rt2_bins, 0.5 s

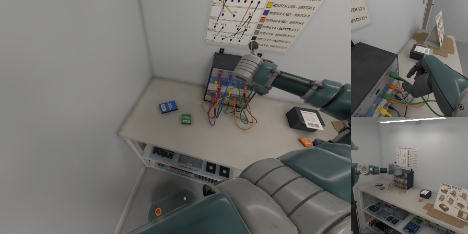R 407 -555 228, 41 -33 -85, -56 -82 5, 5, tips 16 33 124, 16 62 124, 6 44 74, -10 40 66, -21 39 59. Base. Camera 119 -33 631, 53 -21 -82, -37 -93 0

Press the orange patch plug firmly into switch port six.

0 143 129 108 128 128 128 235 128 125 129 127 131 130 128 128 128 128 128 128 128 128 127 128 128 128
